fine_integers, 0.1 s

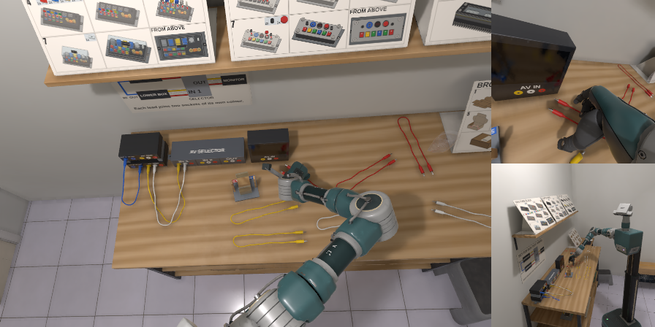R 401 -546 60, 23 7 -97, 20 -98 -3, 54, tips 15 -1 125, 15 94 126, 6 43 74, -10 40 66, -21 39 59. Base. Camera 58 -184 1276, 37 -20 -91, -65 -76 -10
40057,-54624,5982,-30550,-3003,-3737,5439,1502,-74,12452,1459,9384,12587,578,4346,7377,-1010,4003,6608,-2101,3943,5944,0,0,0

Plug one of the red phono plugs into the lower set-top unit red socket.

41185,-53370,4497,-29806,-2780,-3469,5434,1512,-61,12456,1463,9379,12590,576,4347,7386,-1017,4043,6573,-2086,3942,5894,2,-8,0
